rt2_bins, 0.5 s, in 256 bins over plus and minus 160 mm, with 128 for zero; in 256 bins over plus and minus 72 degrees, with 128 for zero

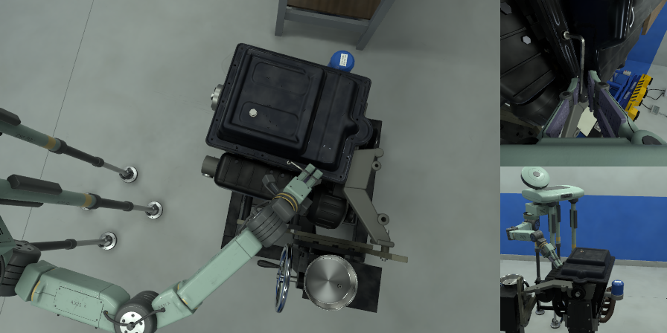R 461 762 976, -16 75 -64, -22 61 76, 14. Camera 476 552 1885, -14 9 -99, 56 83 0

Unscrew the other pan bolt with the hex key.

0 113 116 128 142 125 108 225
